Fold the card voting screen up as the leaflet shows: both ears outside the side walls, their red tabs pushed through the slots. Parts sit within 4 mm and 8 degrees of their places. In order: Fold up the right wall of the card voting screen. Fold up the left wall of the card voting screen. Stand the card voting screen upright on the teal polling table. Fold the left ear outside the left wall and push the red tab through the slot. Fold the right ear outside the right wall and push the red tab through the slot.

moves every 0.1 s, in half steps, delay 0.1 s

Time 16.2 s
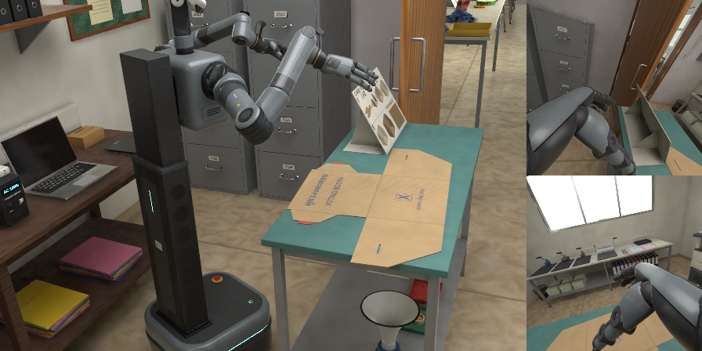C525 R567623700563567539558493419096t517487622i529606623m506607625r482607621e478633635 L517631829573564476474494404096t517513622i529394623m506393625r482393621e405619866

L498500499 B499499416
B499499413
B499499414
B499499414
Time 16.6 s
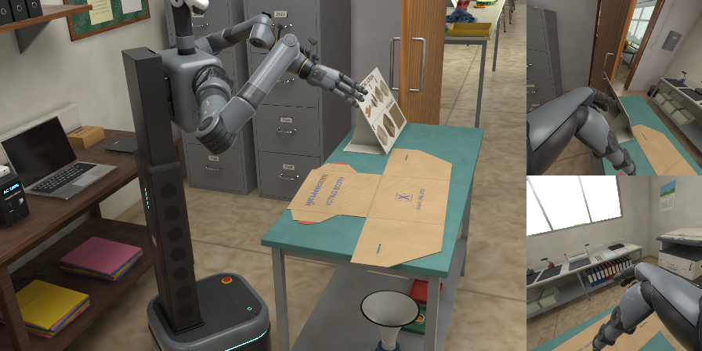C525 R551623658572567520533493406096t517487622i529606623m506607625r482607621e443634620 L538631796563564457448494415096t517513622i529394623m506393625r482393621e445619863

B499499415
B498499416
B498498419
B499498420
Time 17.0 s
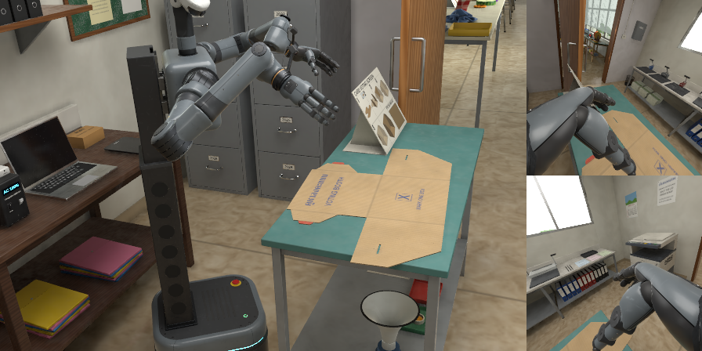C525 R530623630574567504512493401096t517487622i529606623m506607625r482607621e420634616 L548631767552564444431493428096t517513622i529394623m506393625r482393621e468619854

B499498422
R502500501 B499498428
B498498433
B498498438
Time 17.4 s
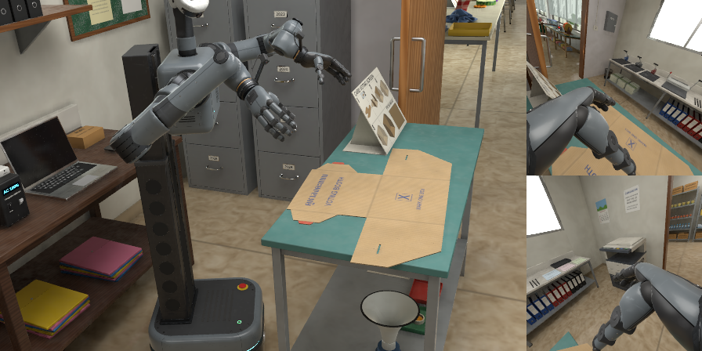C525 R499623604573567485486493401096t517487622i529606623m506607625r482607621e387634619 L551631732536564432415494448096t517513622i529394623m506393625r482393621e499619834

B498498442
R501500503 B498498446
R502500501 B498498453
L501500503 B499498460
